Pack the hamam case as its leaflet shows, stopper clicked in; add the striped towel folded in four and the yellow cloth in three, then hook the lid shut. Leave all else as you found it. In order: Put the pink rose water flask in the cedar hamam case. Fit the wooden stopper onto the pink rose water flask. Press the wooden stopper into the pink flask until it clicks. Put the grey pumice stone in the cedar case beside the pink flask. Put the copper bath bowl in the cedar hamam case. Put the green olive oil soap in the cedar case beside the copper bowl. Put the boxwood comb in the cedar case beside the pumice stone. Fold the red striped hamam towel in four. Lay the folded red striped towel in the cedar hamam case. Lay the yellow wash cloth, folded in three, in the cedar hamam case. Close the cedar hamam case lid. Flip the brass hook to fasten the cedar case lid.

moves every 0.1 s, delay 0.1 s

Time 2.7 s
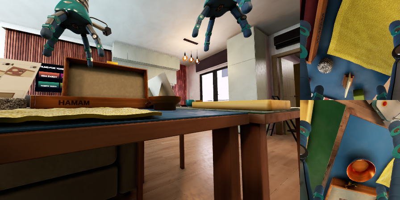C498 R550451317500600499400500500126t500427623i572500623m500572623r428500623e603421274 L449465316500600500600500500126t500573623i573500623m500427623r427500623e392428275 E500497

R500499499 L500499499
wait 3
R500499499e501496499 Le499496499
Re502494499
R500499499 L500499499
Re502494499 Le499495500
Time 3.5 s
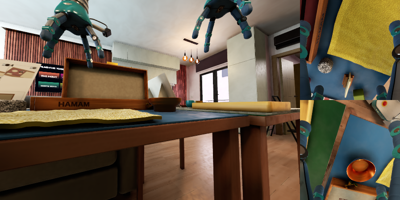C498 R550452317500600500400500500126t500427623i572500623m500572623r428500623e603422274 L449467316500600500600500500126t500573623i573500623m500427623r427500623e392429275 E500497

Re502492498 L500500500e499492499
Re502490498 Le499490498
Re502491499 Le499491499
R500500500e503490499 Le499490499
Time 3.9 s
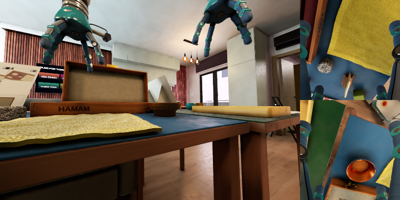C498 R550457317500600499400500500126t500427623i572500623m500572623r428500623e604422273 L449471316500600500600500500126t500573623i573500623m500427623r427500623e391429274 E500497

Re503489499 Le499489499
Re502488498 Le499488499
Re502487498 L500500499e499488499
Re502487498 Le499487499
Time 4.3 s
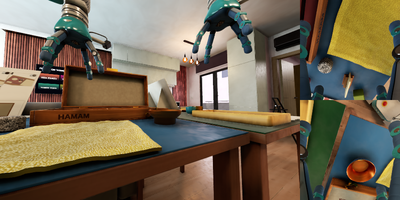C498 R550464318500600499400500500126t500427623i572500623m500572623r428500623e605423272 L449478316500600500600500501126t500573623i573500623m500427623r427500623e391430274 E500497

Re502486499 Le499486499
Re502485499 Le500485500
Re502484499 Le500485500
Re502484499 L500499499e500484500
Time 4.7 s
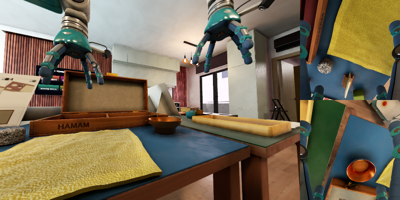C498 R550472318500600499400500500126t500427623i572500623m500572623r428500623e605425272 L449486316500600500600500501126t500573623i573500623m500427623r427500623e391432274 E500497

Re501484499 Le500484500
R500499499e501484500 Le500485500
Re501484500 Le500485501
Re501484500 Le501485501
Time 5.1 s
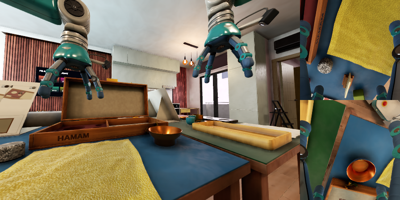C498 R550481318500600499400500500126t500427623i572500623m500572623r428500623e606427272 L449496317500600500600500501126t500573623i573500623m500427623r427500623e391434274 E500497

R500499498e501485501 Le501485502
Re501484501 L499499498e501485502
Re500483501 Le501485502
Re499484502 Le502485503
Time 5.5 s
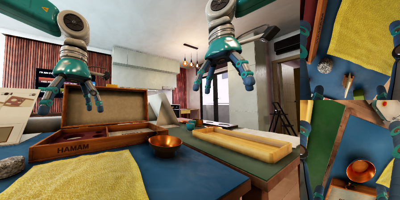C498 R550491318500600499400500500126t500427623i572500623m500572623r428500623e606429273 L449505317500600500600500501126t500573623i573500623m500427623r427500623e392437275 E500497

Re499485502 Le502486503
Re499485502 Le502486503
Re499486503 Le502487503
Re499486503 Le502487504
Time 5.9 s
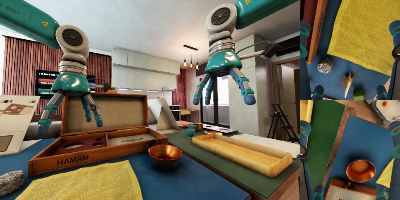C498 R550500318500600499400500500126t500427623i572500623m500572623r428500623e605432274 L449514317500600500600500501126t500573623i573500623m500427623r427500623e393440277 E500497

Re499485503 Le503487504
Re499485503 L500498499e503486504
R500499498500499500500e499486504 Le503487504
Re498486504 Le503488505
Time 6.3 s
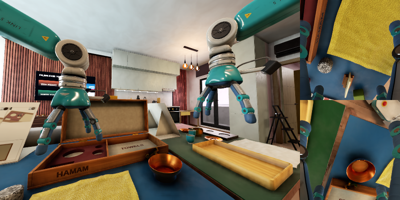C498 R550509319500600499400500500126t500427623i572500623m500572623r428500623e605435276 L449523317500600500600500501126t500573623i573500623m500427623r427500623e394443279 E500497

Re498486504 Le503488505
R500498499e498486504 L500498499500501500500e503488505
Re498486505 Le503488505
Re497486505 Le503488505
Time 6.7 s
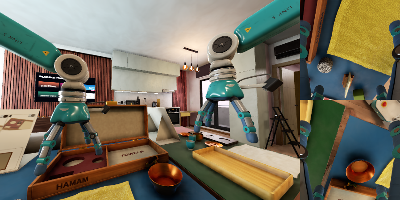C498 R550518318500600499400500499126t500427623i572500623m500572623r428500623e603438278 L449533317500600500600500500126t500573623i573500623m500427623r427500623e395447281 E500497

Re497487505 L500499499e504488505
Re497488505 Le504489505
Re497488505 L500498499e503490505
R500498499e497488505 Le503490505
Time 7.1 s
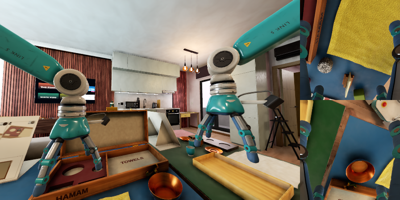C498 R550527319500600499400500499126t500427623i572500623m500572623r428500623e602441281 L449542317500600499600500500126t500573623i573500623m500427623r427500623e397452283 E500497

Re497488505 Le504490505
R500498499e497489505 Le504490505
R500498499e497490505 L500498498e503491505
Re498491505 Le502492504
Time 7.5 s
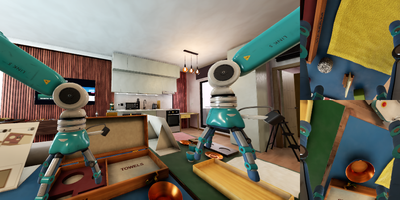C498 R550536319500600499400500499126t500427623i572500623m500572623r428500623e600445283 L449550317500600499600500500126t500573623i573500623m500427623r427500623e399456285 E500497

Re498493504 Le503494503
Re498494503 Le502495503
R500498499e498494502 Le502496502
Re498494502 Le502495502
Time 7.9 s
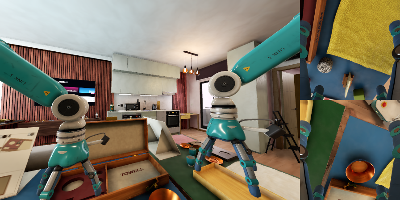C498 R550542319500600499400500499126t500427623i572500623m500572623r428500623e599448285 L449556317500600500600500500126t500573623i573500623m500427623r427500623e400460287 E500497

Re499496502 Le502496502
Re500496502 Le501497502
R500498499 L500498499
hold
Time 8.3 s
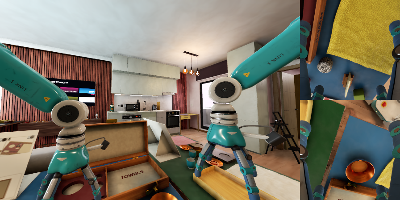C498 R550545319500600499400500500126t500427623i572500623m500572623r428500623e599450286 L449560317500600500600500500126t500573623i573500623m500427623r427500623e400462287 E500497

Re500498500 Le501498500
hold
hold
hold
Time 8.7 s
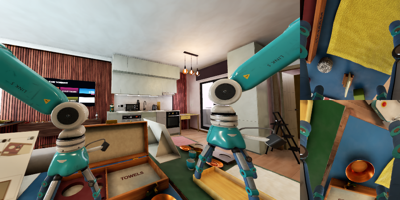C498 R550546319500600499400500500126t500427623i572500623m500572623r428500623e599450286 L449560317500600500600500500126t500573623i573500623m500427623r427500623e401462288 E500497

hold
E502502
E513518
E535547
E560581
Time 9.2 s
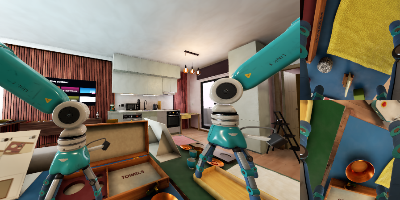C500 R553545317500600499400500502126t500427623i572500623m500572623r428500623e600450283 L452559318500600500600500497126t500573623i573500623m500427623r427500623e402461290 E501499

E581609
E591623
E588619
E573599
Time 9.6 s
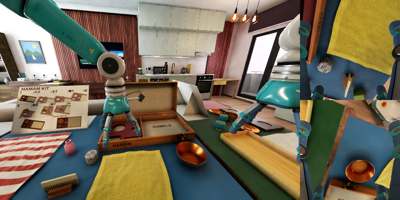C526 R579534294500600499407500536126t500427623i572500623m500572623r428500623e613439245 L485549329500600499593500464126t500573623i573500623m500427623r427500623e429451318 E521525

E548564
hold
hold
hold
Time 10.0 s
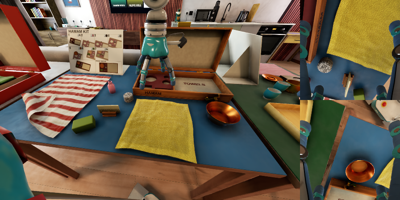C542 R592528277500600499416500555126t500427623i572500623m500572623r428500623e614433223 L507543331500600499584500445126t500573623i573500623m500427623r427500623e450444333 E533541

hold
hold
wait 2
B497500505
B489500515
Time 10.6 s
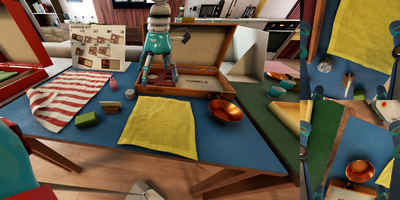C542 R592528277500600499417500555126t500427623i572500623m500572623r428500623e614433222 L507542331500600499583500445126t500573623i573500623m500427623r427500623e450444333 E533542

B480500529
L497497497 B472500542
R498497498 L497497498 B466500554
B459501566
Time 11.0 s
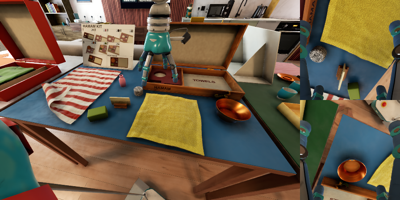C542 R592528277500600499417500555126t500427623i572500623m500572623r428500623e613433223 L507542331500600500583500445126t500573623i573500623m500427623r427500623e447444331 E533542

R499499501 B454502576
B451502587
L498498499 B448502598
R499499500 B448504601
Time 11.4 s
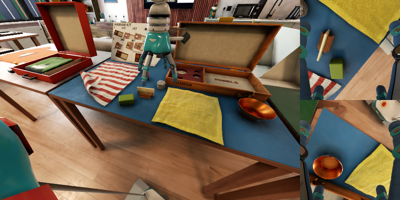C542 R592528277500600499417500555126t500427623i572500623m500572623r428500623e612433224 L507542332500600500583500445126t500573623i573500623m500427623r427500623e445444330 E533542

B449505600
B452506598
B456508592
B462510581
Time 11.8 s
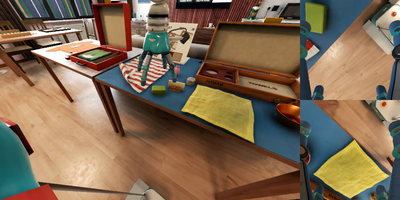C542 R592528277500600499417500555126t500427623i572500623m500572623r428500623e613433224 L507542332500600500583500445126t500573623i573500623m500427623r427500623e446444332 E533542

B469512571
B477513562
L502499500 B487514549
B496515538
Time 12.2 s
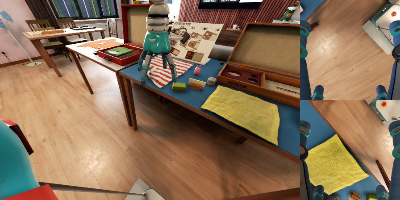C542 R592528277500600500417500555126t500427623i572500623m500572623r428500623e614433225 L507542332500600500583500445126t500573623i573500623m500427623r427500623e448444333 E533542

R501500501 B507516531
B517517527
B528518524
B536518526
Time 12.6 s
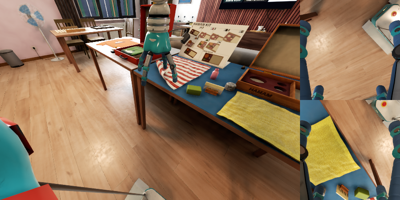C542 R592528277500600500417500555126t500427623i572500623m500572623r428500623e615433226 L507542332500600500583500445126t500573623i573500623m500427623r427500623e449444335 E533542

B543519537
B549521546
B553522551
B555523553
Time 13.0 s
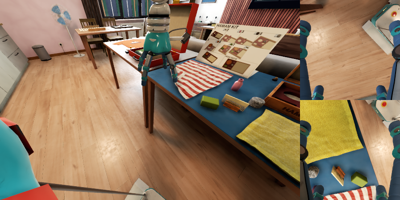C542 R592528277500600500417500555126t500427623i572500623m500572623r428500623e615433229 L507542332500600500583500445126t500573623i573500623m500427623r427500623e448444335 E533542

B555524551
B553526546
B549527539
B542528531
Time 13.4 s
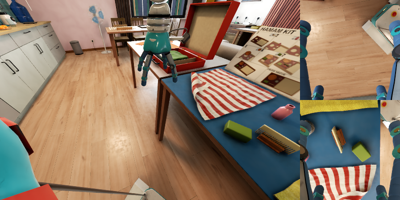C542 R592528277500600499417500555126t500427623i572500623m500572623r428500623e615433227 L507542332500600499583500445126t500573623i573500623m500427623r427500623e449444335 E533542

B535529521
B526531507
L499498498 B516532493
R499497496 B509533480
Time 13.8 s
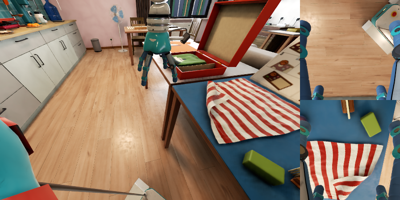C543 R592528277500600499417500555126t500427623i572500623m500572623r428500623e614433223 L507543332500600499583499445126t500573623i573500623m500427623r427500623e449444333 E533542

L500497497 B512533465
B521532451
B531530431
R503501501 L503501502 B539528415
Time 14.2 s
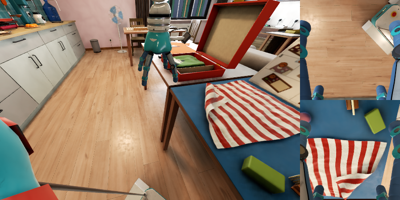C542 R592528277500600500417500555126t500427623i572500623m500572623r428500623e616433222 L507542332500600500583499445126t500573623i573500623m500427623r427500623e454444337 E533542

B544526405
B547522404
L501499500 B546519406
R501500500 B542516411
